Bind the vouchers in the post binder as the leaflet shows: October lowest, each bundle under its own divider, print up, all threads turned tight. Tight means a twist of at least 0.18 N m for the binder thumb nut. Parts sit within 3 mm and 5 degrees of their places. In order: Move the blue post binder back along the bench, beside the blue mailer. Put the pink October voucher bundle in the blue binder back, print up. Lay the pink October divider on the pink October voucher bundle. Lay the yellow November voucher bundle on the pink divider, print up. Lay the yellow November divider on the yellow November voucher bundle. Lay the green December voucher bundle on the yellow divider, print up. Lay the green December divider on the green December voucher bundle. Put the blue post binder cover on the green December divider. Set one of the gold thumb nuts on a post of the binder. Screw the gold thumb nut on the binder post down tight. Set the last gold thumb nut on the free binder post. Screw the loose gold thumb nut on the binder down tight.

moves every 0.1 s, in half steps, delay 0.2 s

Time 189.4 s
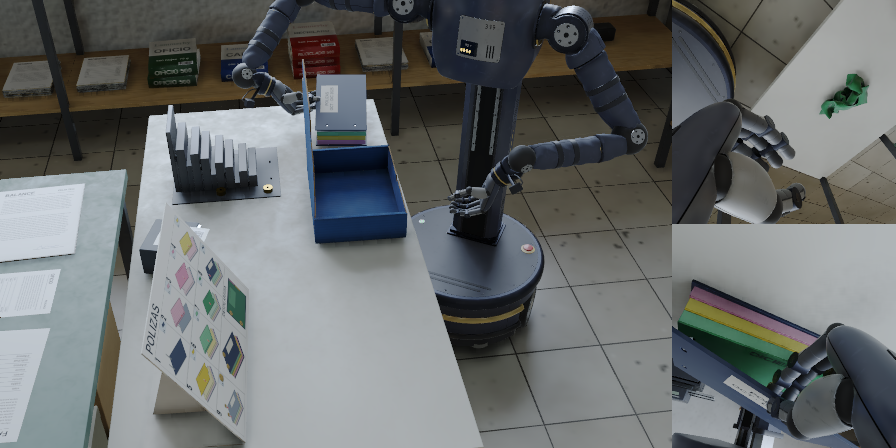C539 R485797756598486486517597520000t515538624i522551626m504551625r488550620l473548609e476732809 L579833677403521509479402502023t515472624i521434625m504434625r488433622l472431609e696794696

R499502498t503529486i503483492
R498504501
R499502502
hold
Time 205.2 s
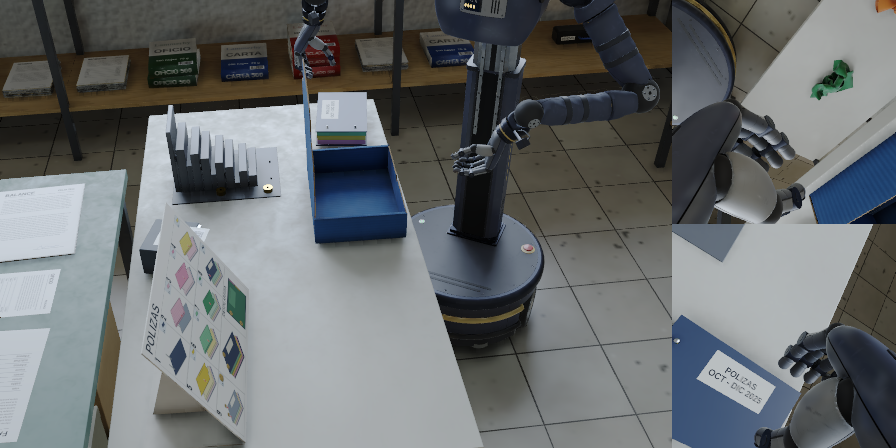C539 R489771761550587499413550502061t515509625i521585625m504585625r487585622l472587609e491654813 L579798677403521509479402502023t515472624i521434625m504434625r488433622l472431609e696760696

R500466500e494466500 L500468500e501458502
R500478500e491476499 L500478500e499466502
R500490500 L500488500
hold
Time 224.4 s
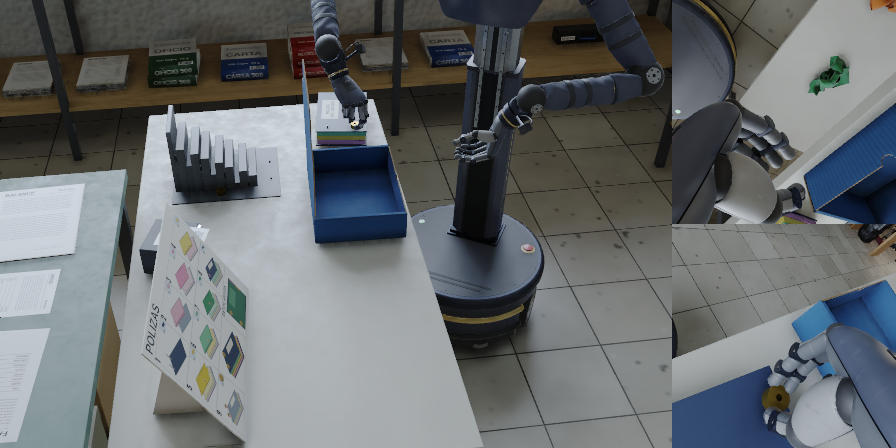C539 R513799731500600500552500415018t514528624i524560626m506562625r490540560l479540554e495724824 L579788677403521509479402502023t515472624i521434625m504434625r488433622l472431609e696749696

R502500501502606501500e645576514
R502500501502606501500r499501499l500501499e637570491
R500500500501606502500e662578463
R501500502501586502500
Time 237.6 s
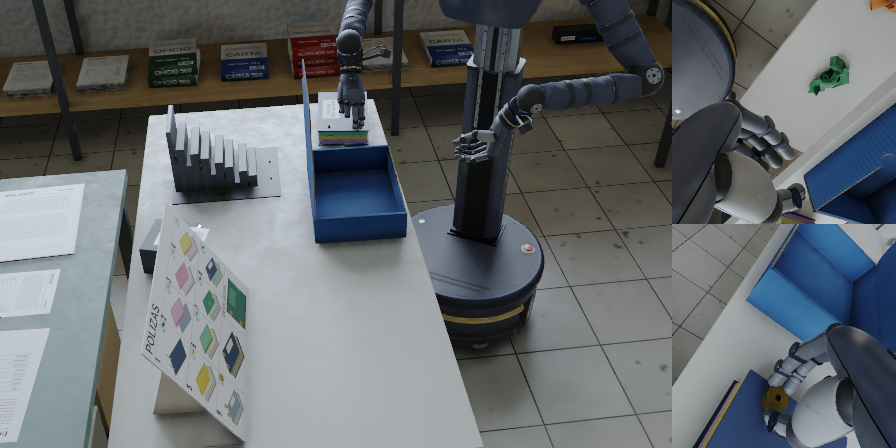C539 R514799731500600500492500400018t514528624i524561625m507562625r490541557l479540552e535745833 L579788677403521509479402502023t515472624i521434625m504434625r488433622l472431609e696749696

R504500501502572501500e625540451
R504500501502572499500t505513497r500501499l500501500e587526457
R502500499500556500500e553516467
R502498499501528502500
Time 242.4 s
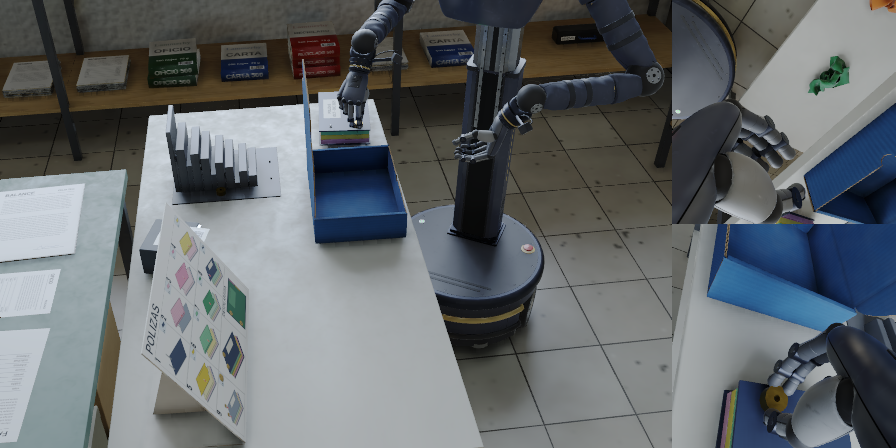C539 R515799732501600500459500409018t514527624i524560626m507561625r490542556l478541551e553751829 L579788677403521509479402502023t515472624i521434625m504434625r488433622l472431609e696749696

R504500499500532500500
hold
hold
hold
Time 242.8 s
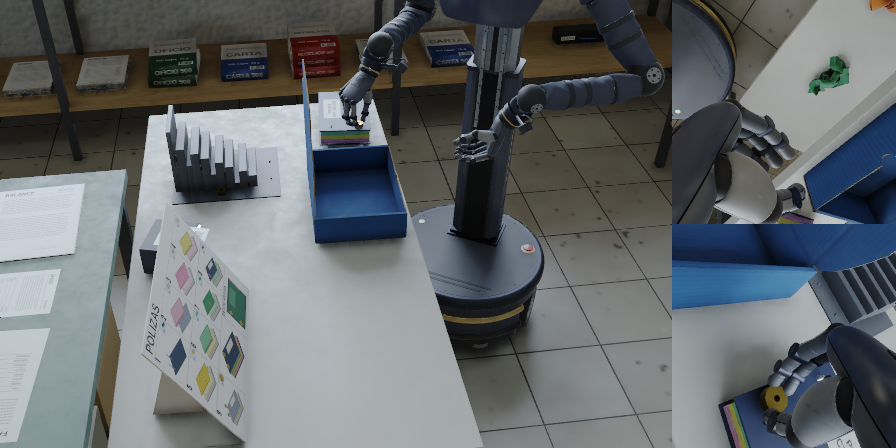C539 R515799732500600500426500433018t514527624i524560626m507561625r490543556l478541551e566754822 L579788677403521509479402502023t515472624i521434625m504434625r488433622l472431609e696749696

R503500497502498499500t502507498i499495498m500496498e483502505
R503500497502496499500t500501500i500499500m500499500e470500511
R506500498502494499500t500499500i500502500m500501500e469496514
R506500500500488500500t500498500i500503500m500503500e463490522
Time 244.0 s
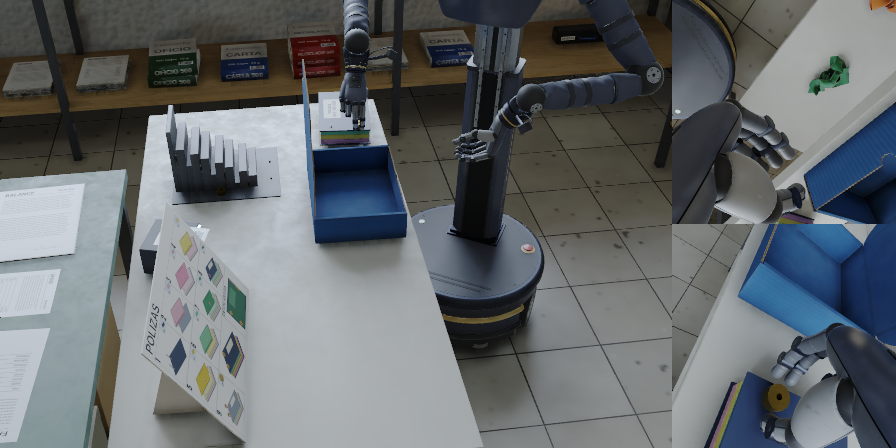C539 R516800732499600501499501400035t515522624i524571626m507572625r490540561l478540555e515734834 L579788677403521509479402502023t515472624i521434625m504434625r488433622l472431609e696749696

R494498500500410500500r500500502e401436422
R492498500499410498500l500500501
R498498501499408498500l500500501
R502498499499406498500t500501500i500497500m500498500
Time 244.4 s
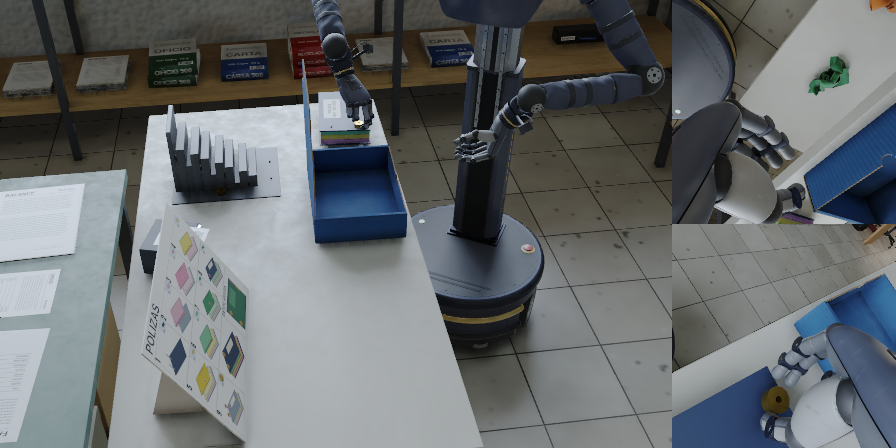C539 R516800732498600501562502421033t515523624i523571626m507571626r490541565l479539558e488717819 L579788677403521509479402502023t515472624i521434625m504434625r488433622l472431609e696749696

R504498499499404498500t500505500i500493500m500494500
R501498498501404498500
R499500496502428499500t500505500i500493500m500494500
Rt500502500i500493500m500494500
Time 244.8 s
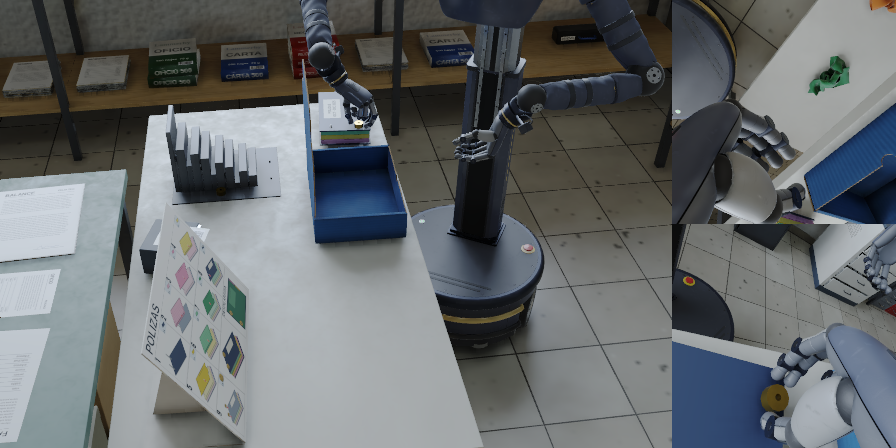C539 R516799733499600499598501478029t515524624i524568626m507569626r490541566l479539559e485724808 L579788677403521509479402502023t515472624i521434625m504434625r488433622l472431609e696749696

R502500499500496500500t500499500i500498500m500494500
R500500500500504500500i500499499m500494500
R498500501500504500500t500506499i499494498m500498499
R498500499500506500500t501512497i499492498m499497498r500500498l500501498
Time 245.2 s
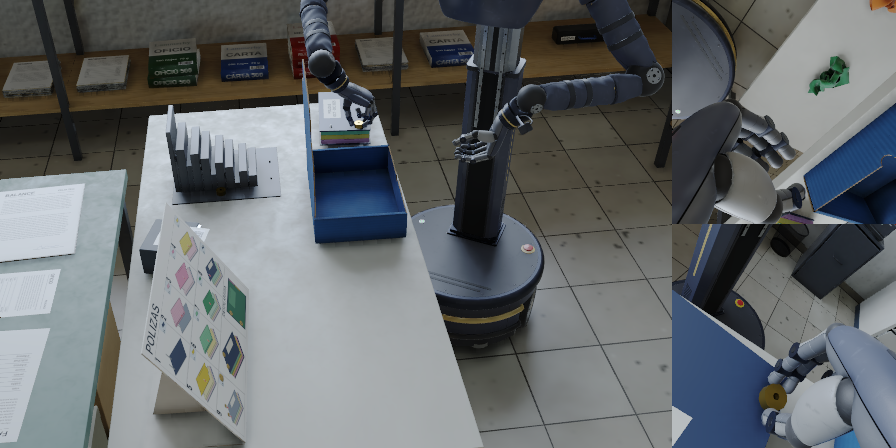C539 R516799732500600500600500509021t515526625i524563627m507562626r490541566l479539559e486729801 L579788677403521509479402502023t515472624i521434625m504434625r488433622l472431609e696749696

R498500501500524500500t501517496i499490498m499495497r500500497l501500497
R500500500500550500500t502516496i498489497m499493497l501500497
R500500500500568500500r500500497l501501498
R500500500498574501500m500494497r500500497l501500498
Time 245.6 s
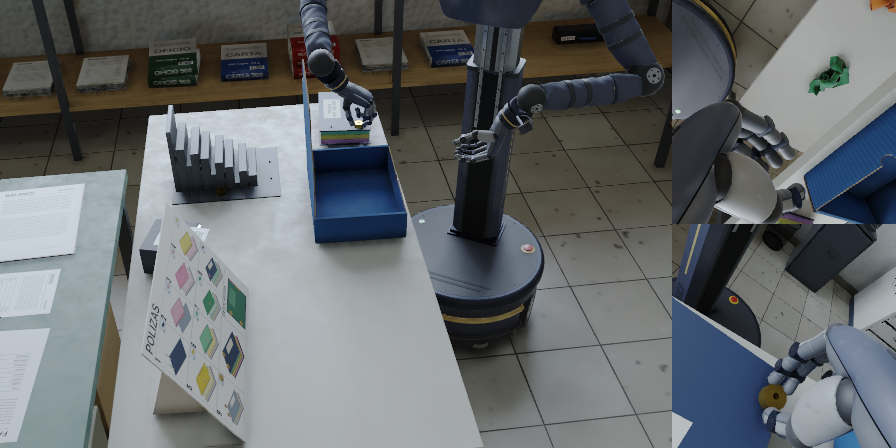C539 R516799732500600500600500500019t514528624i524562626m506561626r490541564l479539558e485728803 L579788677403521509479402502023t515472624i521434625m504434625r488433622l472431609e696749696

R500500500498574501500l500500498
R500500500501572502500r500500497l500500498e505462542
R500500500501574502500
R502500499498574501500r500501497l500501498
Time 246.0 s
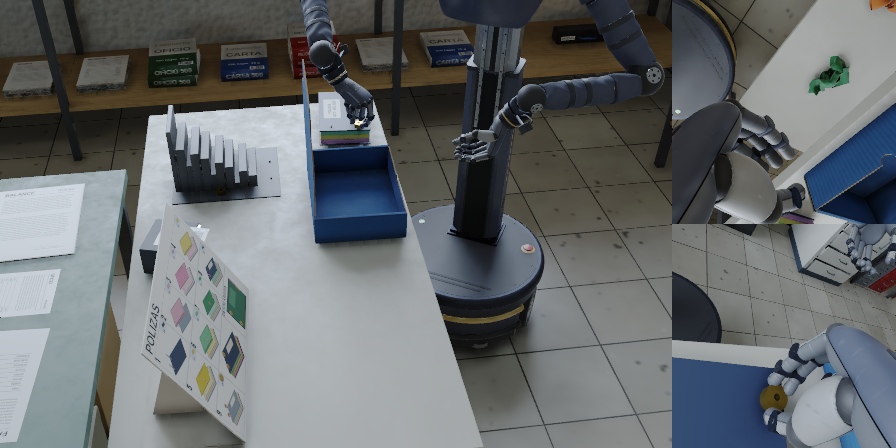C539 R516799732499600500587500450018t514528624i524561626m506561625r490541561l479539555e485720813 L579788677403521509479402502023t515472624i521434625m504434625r488433622l472431609e696749696

R504500499498572501500e538510549
R504500499499572498500
R502500499500576500500t505516496i499492497m500495498r500501498l500501499e620588572
R502500499501576502500
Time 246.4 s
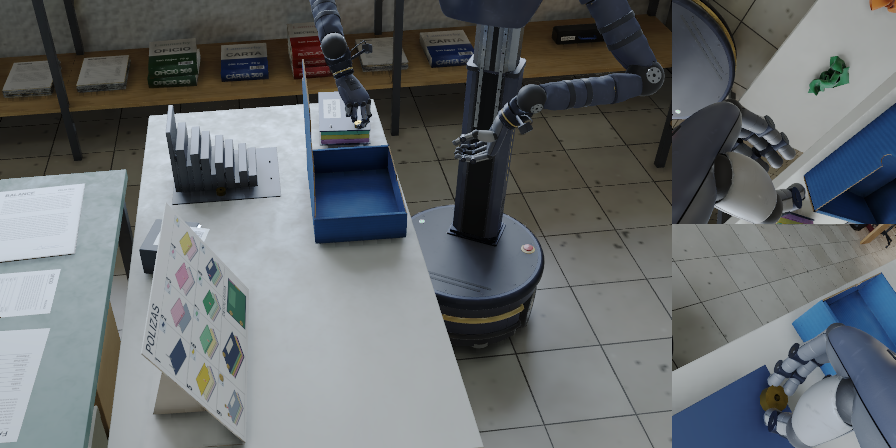C539 R516799732499600500549501413018t513527625i524560626m506560625r490541558l479540552e489716822 L579788677403521509479402502023t515472624i521434625m504434625r488433622l472431609e696749696

R502500501501576502500
R502500501500576500500r499501499l500501499
R504500499500576500500t506516495i498491497
R504500499502574501500
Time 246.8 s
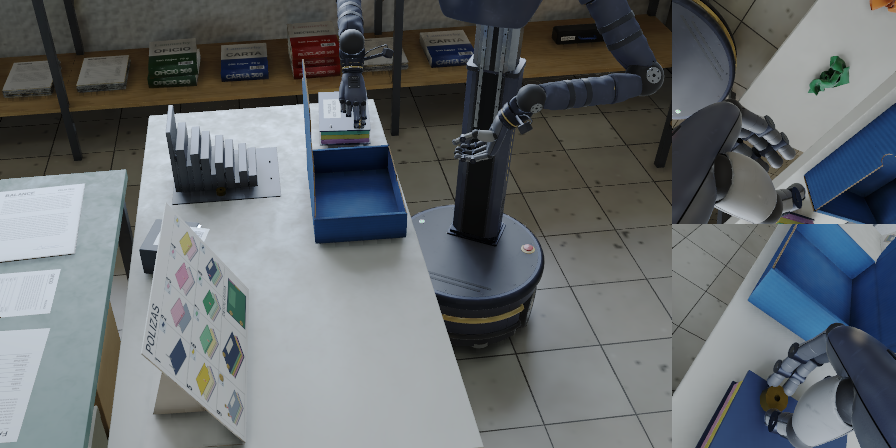C539 R516799732500600500496500400018t513528625i525560626m506561625r490542556l478541551e517735834 L579788677403521509479402502023t515472624i521434625m504434625r488433622l472431609e696749696

R504500499502574501500
R506500498502574499500e621546446
R506500498500556500500e565526461
R506500498500526500500
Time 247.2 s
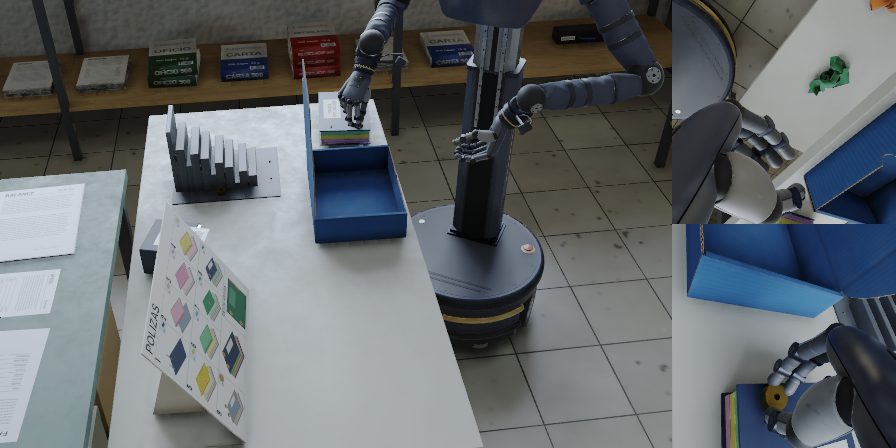C539 R515799732500600500444500417018t514529624i525561626m506561625r489543556l478542551e551750830 L579788677403521509479402502023t515472624i521434625m504434625r488433622l472431609e696749696

R503500497
hold
Rt505514496
Rt503507499i499495499m500497499e492500500
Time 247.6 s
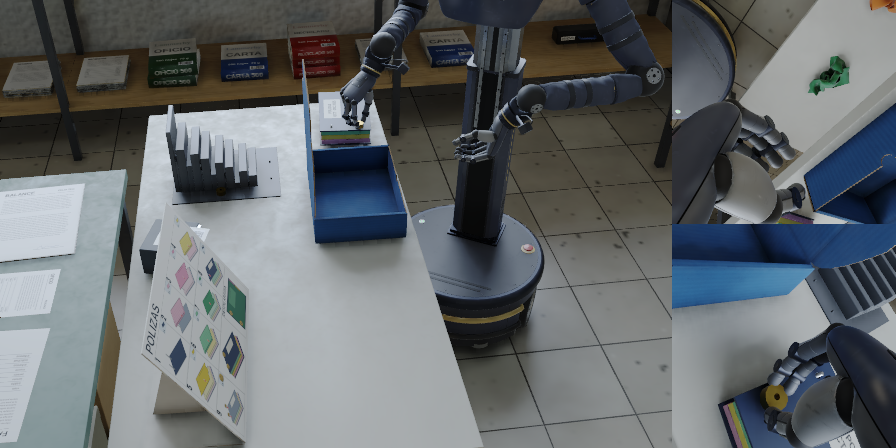C539 R515799732500600500425500434018t514528624i525561626m506561625r489543556l478542551e560753825 L579788677403521509479402502023t515472624i521434625m504434625r488433622l472431609e696749696

R503500497499498498500t500499500i500501500m500501500e481496506
R504500499499496498500t500499500i500502500m500502500e480494508
R506500498499494498500t500498500i500503500m500503500e485496507
R504500499500472500500t500497500i500504500m500504500e445482525
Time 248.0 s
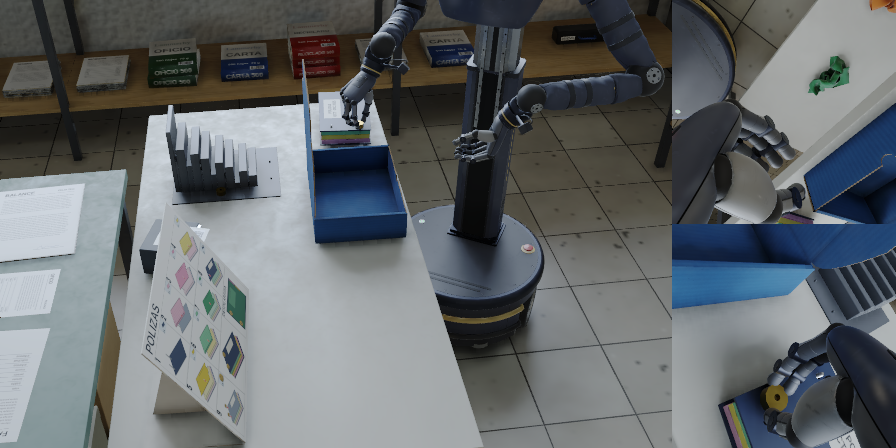C539 R516799732500600500425500433019t514527624i525561626m506562625r489543556l478542551e558753826 L579788677403521509479402502023t515472624i521434625m504434625r488433622l472431609e696749696

R502500499500434500500t501494500i500509500m500508500r500499502l500499502
R501500502502412499500t501497500i499507499m500507499r500499504l500499503
R496500501500406500500m500504500r501497505l501498506
R498502501499406498500r500499506l501499503e327404501
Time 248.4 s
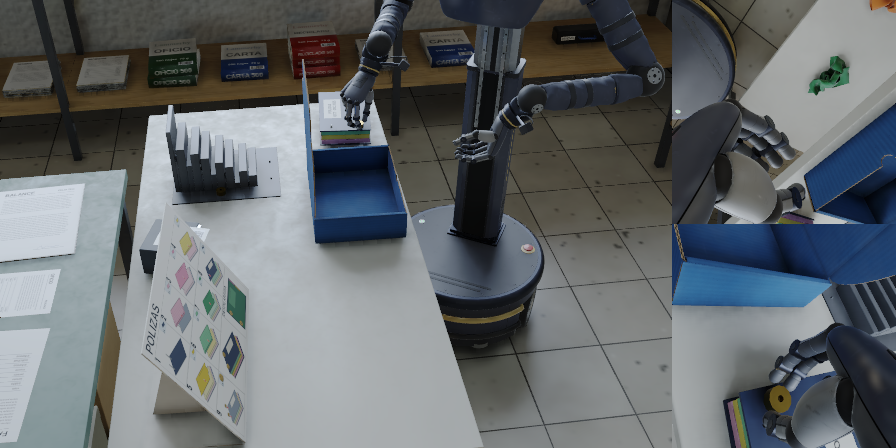C539 R517799732500600500444500417028t514524624i525567626m506567626r490543556l478542551e544748832 L579788677403521509479402502023t515472624i521434625m504434625r488433622l472431609e696749696

R500500500501404498500r500500504l501498504e361420478
R501498498499404498500r500500504l501499503e369422454
R501498498499406498500i500499500r500500502e363412429
R496498499499408498500r500500502l500500502e390428421
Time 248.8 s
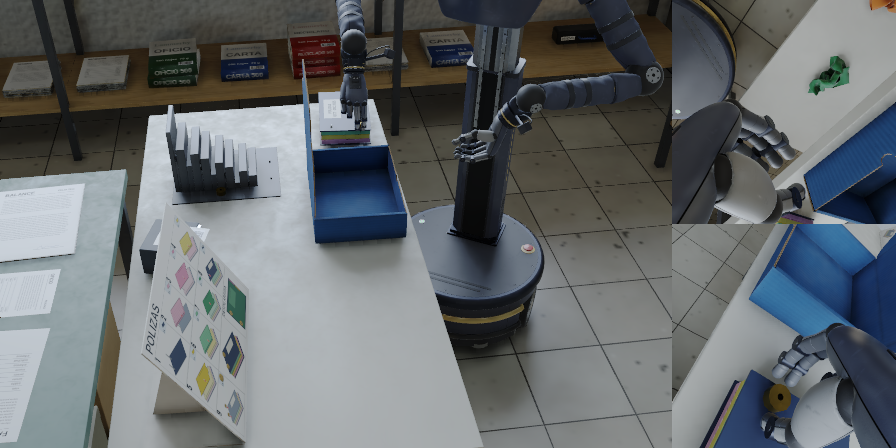C539 R516800732500600501510501401034t515523624i524571625m506571625r490541563l478540556e508730832 L579788677403521509479402502023t515472624i521434625m504434625r488433622l472431609e696749696

R492498500499408498500
R496498499499406498500r500500501l500500501
R502498499499404498500
R504498499499404498500t500505500i500496500m500495500
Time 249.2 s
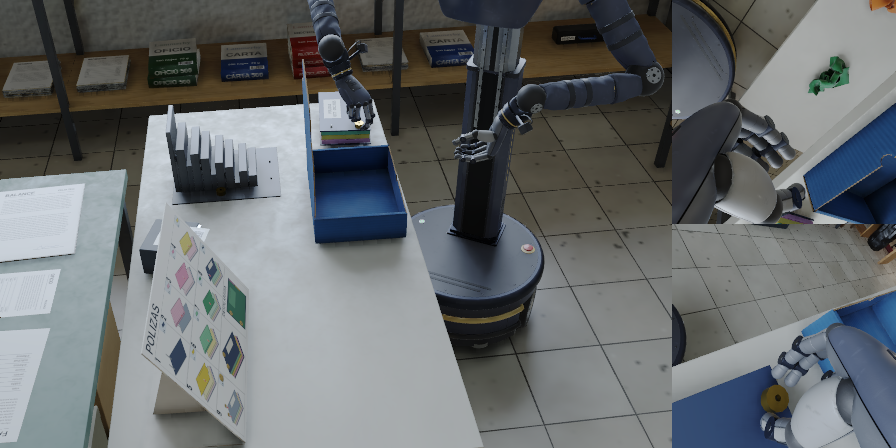C539 R516800732499600501571501429033t515523624i524570625m506571626r490541565l478539559e487717817 L579788677403521509479402502023t515472624i521434625m504434625r488433622l472431609e696749696

R502500499499402498500
R499500498502418499500t500505500i500496500m500494500
R499498498502456499500t500499500i500496500m500494500
R502498499i500496500m500494500
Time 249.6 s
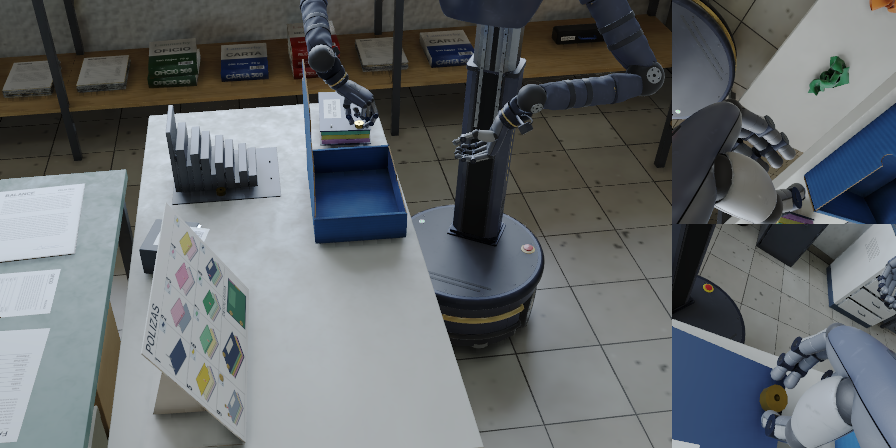C539 R516799732499600499600501492027t515526624i524568625m506568626r490540566l479539560e486727805 L579788677403521509479402502023t515472624i521434625m504434625r488433622l472431609e696749696

R502500501500502500500t500498500i500496500m500494500
R500500500500506500500i500495500m500494500
R498500501500506500500i500495500m500500499
R498500499500516500500t500502500i500499500m500498499
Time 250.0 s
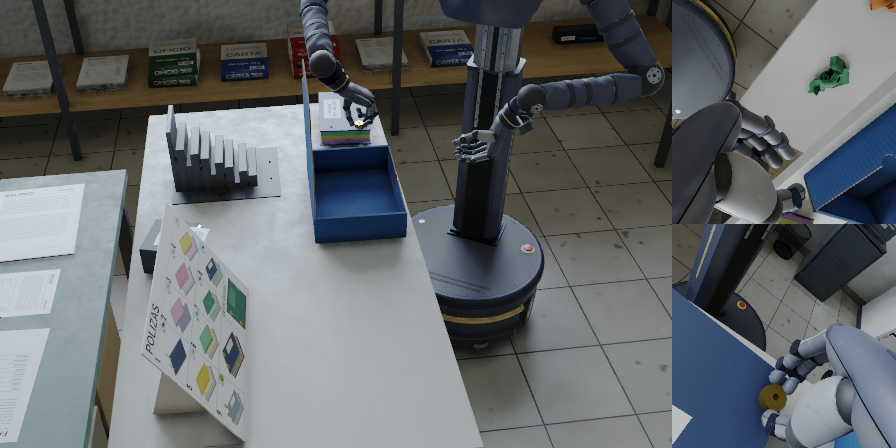C539 R516799732500600500599500511022t515525624i524563625m506561626r490540566l479539560e486730800 L579788677403521509479402502023t515472624i521434625m504434625r488433622l472431609e696749696

R498500499501542502500t501508499i499498499m500495498r500500499l500500499
R498500501501566502500t501513497i498495498m500492497r500500497l501500497
R498500501500574500500t501515496i498493497m499491496
R500500500498576501500r500500497l501501497e504460553
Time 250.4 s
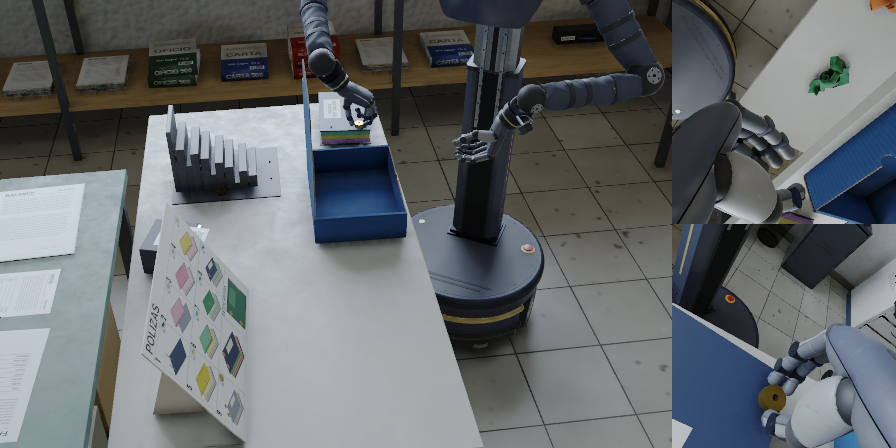C539 R516799732499600500600501495020t515526624i524562626m506561626r490540566l478539559e486728804 L579788677403521509479402502023t515472624i521434625m504434625r488433622l472431609e696749696

R500500500498576501500t502513497r500500497l501501497
R501500502500576500500
R501500502500576500500r500500497l500500498e510470539
R502500501498576501500
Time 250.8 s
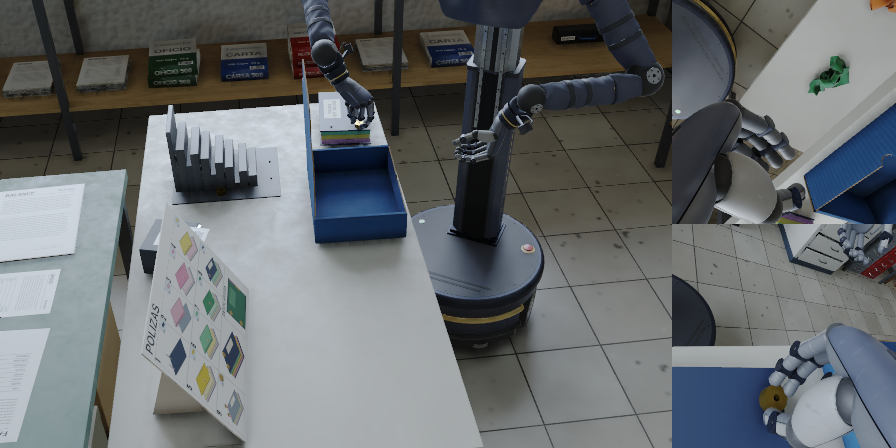C539 R516799732499600501582501443018t514528624i523562625m505560625r490540562l479540555e486719814 L579788677403521509479402502023t515472624i521434625m504434625r488433622l472431609e696749696

R504500501498576501500r500501497l500500498e567538563
R504500501498576501500
R502500501500578500500
R502500501500578500500t503514496i500495499r500501498l500501499
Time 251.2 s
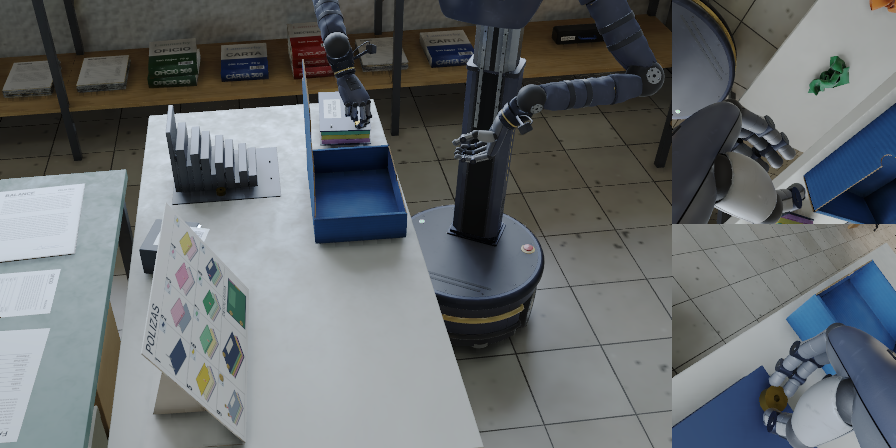C539 R516800732500600501540501409018t514527624i523561625m505559625r490541559l479540553e492719824 L579788677403521509479402502023t515472624i521434625m504434625r488433622l472431609e696749696

R502500501500578500500
R504500501501578502500
R504500501501576502500r499501499l500501499
R504500501500576500500
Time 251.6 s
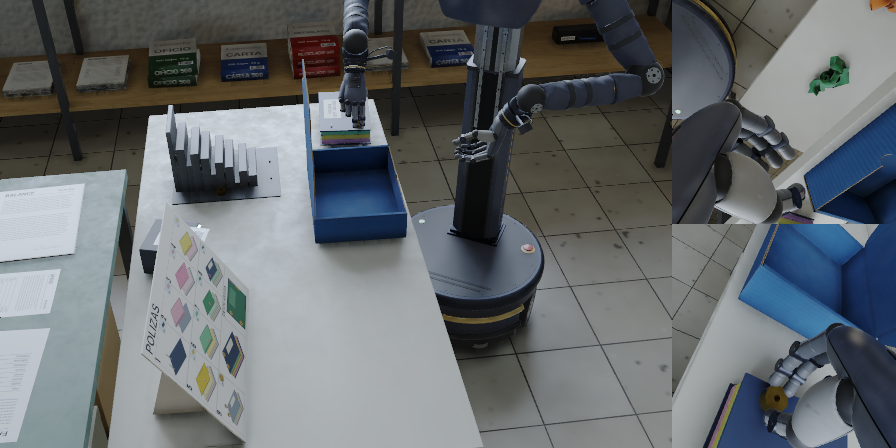C539 R516799732501600500485500401018t514528624i524561625m505560625r490542557l478541552e523738835 L579788677403521509479402502023t515472624i521434625m504434625r488433622l472431609e696749696

R504500501502576499500e640548445
R506500498502566499500e590532452
R504500499500538500500
hold
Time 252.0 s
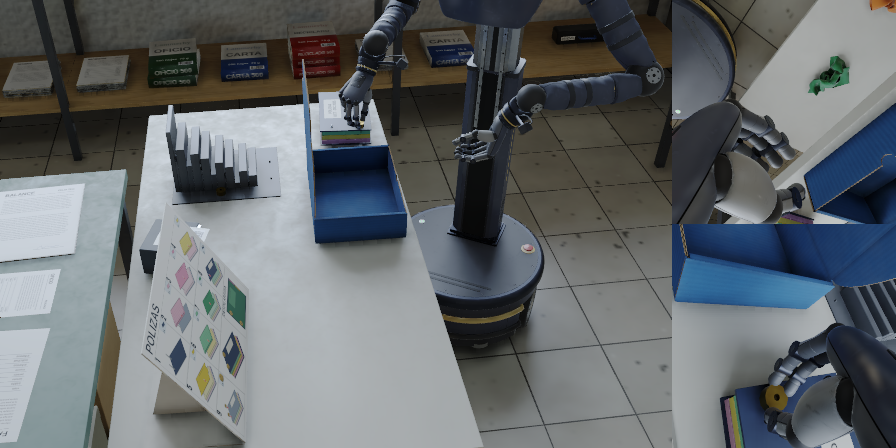C539 R516799732501600500435501424018t514528624i524562625m505560626r490543556l478542551e556752827 L579788677403521509479402502023t515472624i521434625m504434625r488433622l472431609e696749696

hold
hold
R501500498501498502500t501508498i499496499m500495498e487498506
R502500499501496502500t500501500i500499500m500499500e476496511
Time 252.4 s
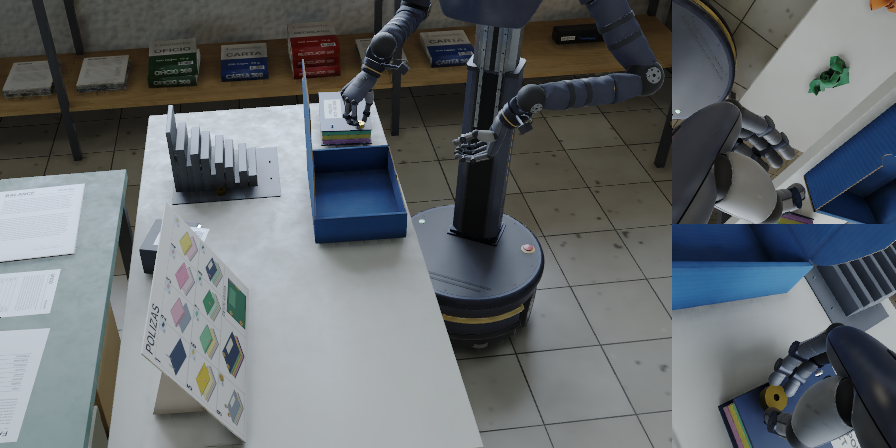C539 R516799732501600500423501436018t514528624i524561625m505560626r490543556l478542551e562754824 L579788677403521509479402502023t515472624i521434625m504434625r488433622l472431609e696749696

R504500499501496502500t500499500i500501500m500501500e473494515
R504500501500490500500t500498500i500503500m500503500e464490519
R504502501500456500500t500497500i500504500m500503500e407466543
R502502499500422500500t501494500i500508500m500508500r500499501l500499501
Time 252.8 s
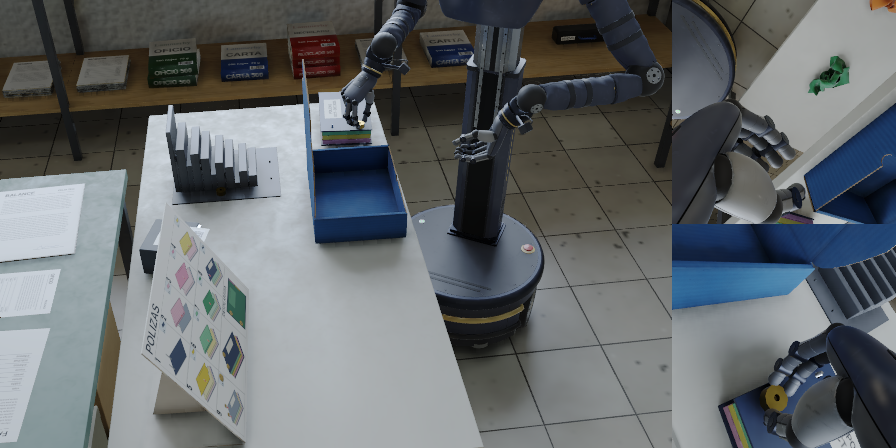C539 R516799732499600500425500434021t514526624i525563625m505562626r490543556l478542551e556752827 L579788677403521509479402502023t515472624i521434625m504434625r488433622l472431609e696749696

R498500501499406498500t501497500m500509499r501497503
R496500501499404498500i499504500m501507499r500498506l501498505e330412519
R498500501499404498500m501502499l501499504e362422494
R501498498499402498500m501499500r500500503l501498504e379434472
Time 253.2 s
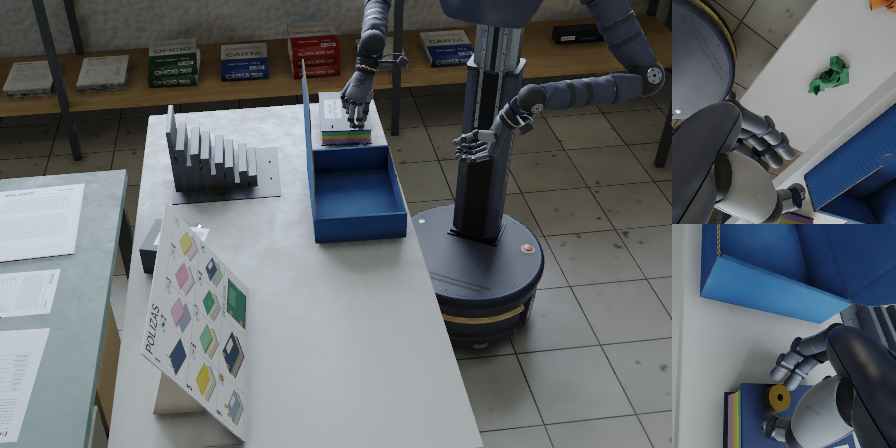C539 R517800732499600500464500407032t514522624i525570625m505569626r490541557l478541551e529741835 L579788677403521509479402502023t515472624i521434625m504434625r488433622l472431609e696749696

R501496498499402498500r500500502l501498503e372428449
R499496498498404499500r500500502l501499503e372422431
R493498498498406499500r500500502e401446424
R493500498500404500500r500500502
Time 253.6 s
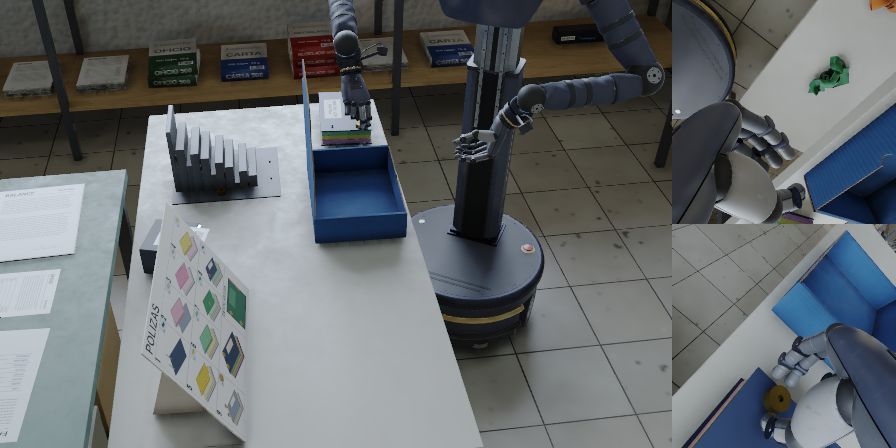C539 R518800732499600501534501406034t515522624i524571625m506571625r490540562l479538556e501726829 L579788677403521509479402502023t515472624i521434625m504434625r488433622l472431609e696749696

R499498498499402498500r500500502l500501501
R502496499499400498500t500502500i500497500m500497500r500500502l500501501
R502498499499400498500t500504500i500495500m500495500
R499498498501402498500t500504500i500495500m500495500
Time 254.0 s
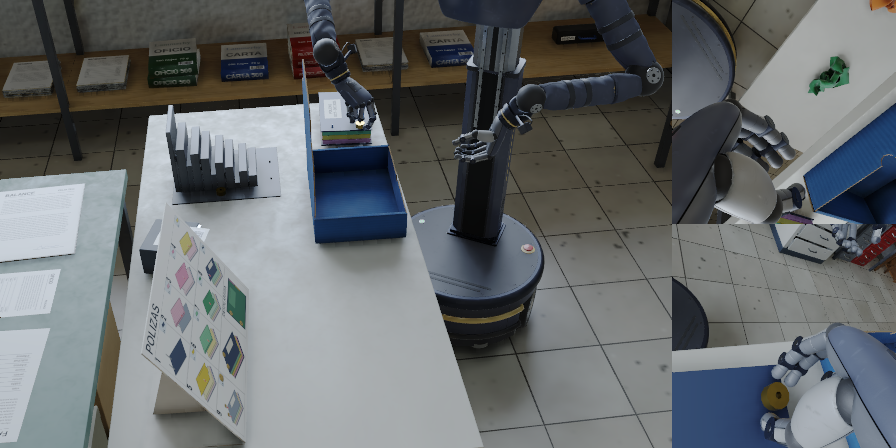C539 R516800732499600500587501450033t515522624i524571625m506571625r490540565l479538559e487722814 L579788677403521509479402502023t515472624i521434625m504434625r488433622l472431609e696749696

R499498498501434498500t500504500i500495500m500495500
Rt500503500i500495500m500495500
R502500499500498500500t500503500i500499500m500495500
R500500500501504502500t500499500i500498500m500499500
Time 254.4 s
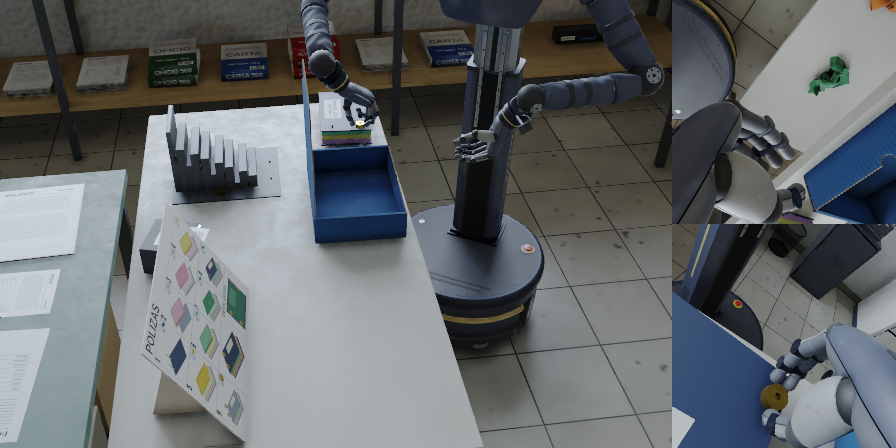C539 R517799732501600499599500512024t515527624i524565626m506565625r490540566l479539559e486730801 L579788677403521509479402502023t515472624i521434625m504434625r488433622l472431609e696749696

R500500500500506500500t501505499i500497499m500498499r500500499
R499502498500508500500t501510497i499494498m500496497r500500497l500500498
R499502498500528500500
R500500500500556500500t501510498i499494499m499495499r500500497l501500497
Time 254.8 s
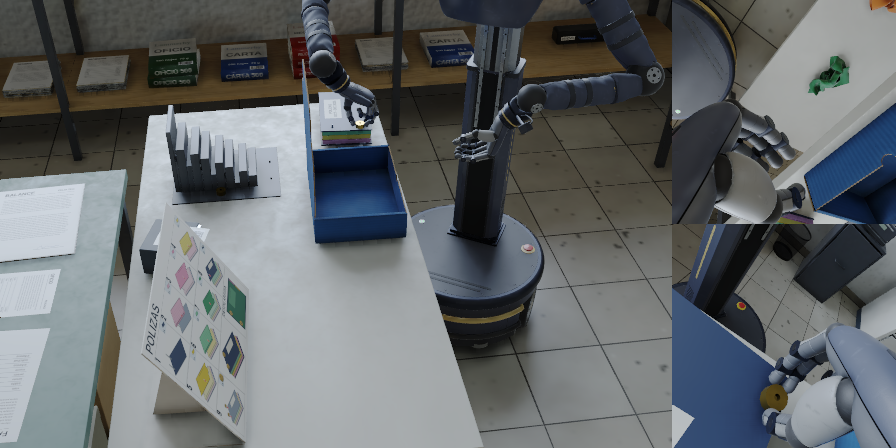C539 R517799732500600500599500511022t515527624i524563626m507563626r490540566l479539559e486730801 L579788677403521509479402502023t515472624i521434625m504434625r488433622l472431609e696749696

R500498500500572500500m499495499r500500497
R500500500498576501500t501510498r500500497l501501498e507464556
R500500500498576501500t502512497i499493498m500494498r500500497l500500498
R500500500500576500500t502513497r500500497l500500498
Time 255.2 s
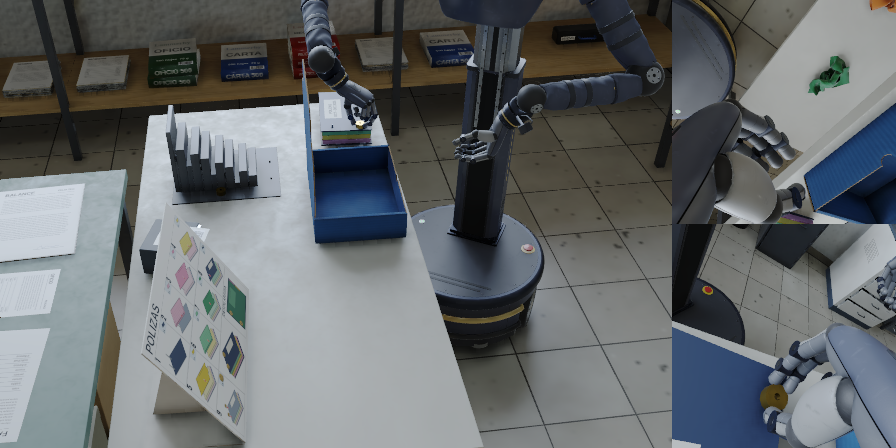C539 R517800732500600500597500476019t514528624i524563626m506562625r490540562l479539556e486726808 L579788677403521509479402502023t515472624i521434625m504434625r488433622l472431609e696749696

R500500500500576500500t503514496i499492497m500494497l500500498
R502500499498576501500r500501497l500501498e527488548
R502500499498576501500l500501498e560526559
R504500499500578500500i498493498m500495498
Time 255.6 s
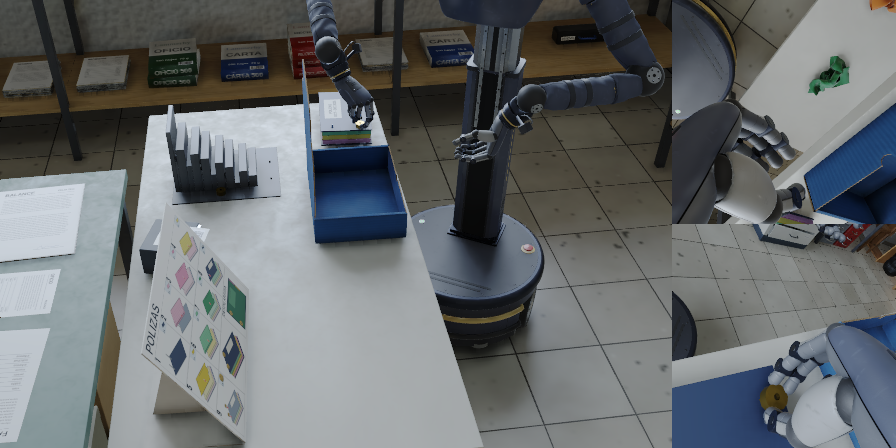C539 R517800732500600500569500428019t514529624i524562626m506562625r490540559l479540554e488718818 L579788677403521509479402502023t515472624i521434625m504434625r488433622l472431609e696749696

R502500499501578502500
R502500501501578502500i498494498r500501499l500501499e663600548
R502500501501578502500
R502500499500578500500
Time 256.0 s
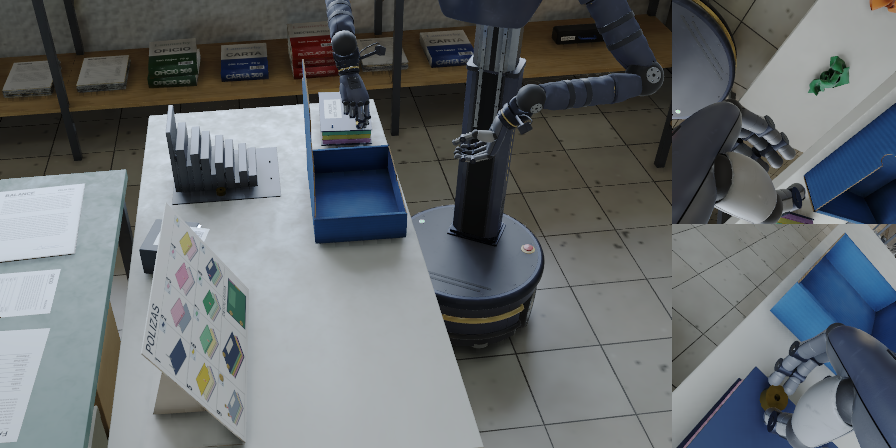C539 R516800732500600500520500402019t514528624i524562625m506562625r490541557l479541552e506728832 L579788677403521509479402502023t515472624i521434625m504434625r488433622l472431609e696749696

R502500499502578499500i499492498r499502499
R504500499502576499500e665562451
R504500499502576501500e623544450
R504500499502576501500e574530454
